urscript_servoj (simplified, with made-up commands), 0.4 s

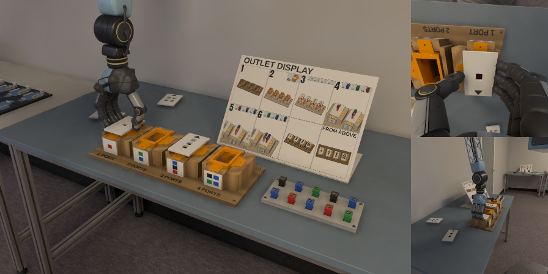R joints -13 69 1 122 7 -12 -97, 484 101 92, 1 -1 -100, -23 97 -1, 65, tips 0 -45 176, 30 43 178, 0 43 178, -30 43 178. Torso joints 852. Camera -120 -791 577, 66 60 -46, 68 -74 1
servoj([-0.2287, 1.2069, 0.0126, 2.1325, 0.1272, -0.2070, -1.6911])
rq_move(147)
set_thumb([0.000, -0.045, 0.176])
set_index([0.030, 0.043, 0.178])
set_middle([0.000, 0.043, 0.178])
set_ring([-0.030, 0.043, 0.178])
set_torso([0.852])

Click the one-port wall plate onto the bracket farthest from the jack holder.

servoj([-0.2290, 1.2074, 0.0127, 2.1334, 0.1274, -0.2065, -1.6910])
rq_move(137)
set_thumb([0.000, -0.049, 0.176])
set_index([0.030, 0.046, 0.178])
set_middle([0.000, 0.046, 0.178])
set_ring([-0.030, 0.046, 0.178])
